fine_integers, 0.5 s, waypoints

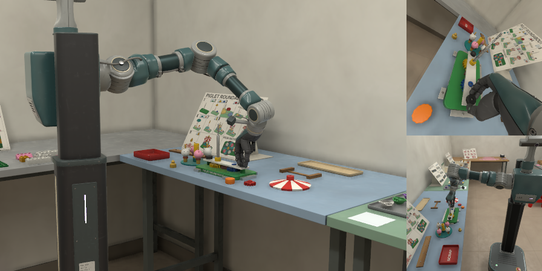R -29 -607 55, 0 -1 -100, 99 -11 0, 19, tips 16 30 124, 24 65 125, 6 63 125, -9 40 58, -21 40 53. Base. Camera -1556 307 424, 89 -44 -15, -44 -90 0
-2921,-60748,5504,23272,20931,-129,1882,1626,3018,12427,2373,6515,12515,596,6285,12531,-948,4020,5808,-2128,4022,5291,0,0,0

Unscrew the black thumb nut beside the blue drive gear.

-2901,-60844,5546,7581,30395,-186,422,1568,4618,11941,2270,5778,12295,590,5529,12230,-1048,4120,5708,-2147,4187,5083,7,-7,4
